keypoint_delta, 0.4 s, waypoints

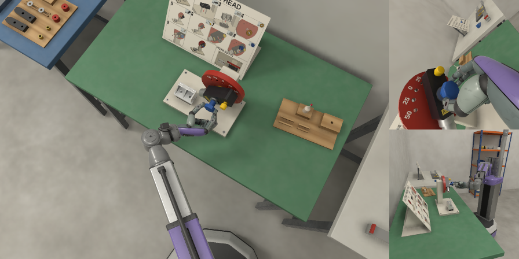R 40 987 353, 51 0 86, 85 17 -51, 33, tips 15 21 122, 24 70 123, 6 70 122, -8 28 65, -17 31 57. Base. Camera 1201, -1 96 27, 100 1 0

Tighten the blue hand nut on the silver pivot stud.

R500499501530477482470527517t501519495i499490498m500492497r499501498l500500501
